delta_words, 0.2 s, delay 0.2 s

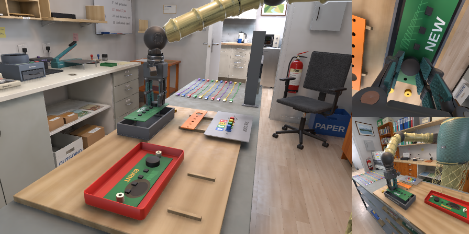R -71 266 913, 0 100 0, -94 0 33, 35. Camera 367, 1 34 94, 100 -3 0

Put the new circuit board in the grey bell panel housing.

R down 8 tipaway 0 close 8
